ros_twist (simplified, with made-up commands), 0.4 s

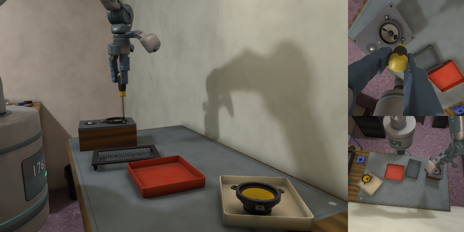R 370 463 1069, -1 0 -100, 68 -74 0, 29. Base. Camera 365 -644 1140, 18 96 -19, 98 -19 -2

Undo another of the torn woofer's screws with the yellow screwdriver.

twist: {linear: {x: 0.000, y: -0.001, z: 0.002}, angular: {x: 0.00, y: 0.00, z: 0.00}}
gripper: {position: 0.000}
cmd_vel: {linear: {x: 0.000, y: 0.000}, angular: {z: 0.000}}
